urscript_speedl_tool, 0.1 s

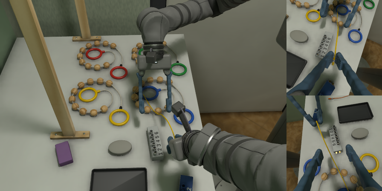R 33 669 535, 3 77 -64, -100 -1 -6, 66. L 86 674 416, -18 81 56, 95 -1 32, 5. Camera 1502, 0 75 66, 100 1 0

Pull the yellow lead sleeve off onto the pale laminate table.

speedl(in_tool([-0.046, -0.024, -0.114, -0.17, 0.03, 0.20]), a=5) # right
rq_move(120) # right
speedl(in_tool([-0.031, 0.018, 0.030, 0.00, -0.42, 0.01]), a=5) # left
rq_move(255) # left
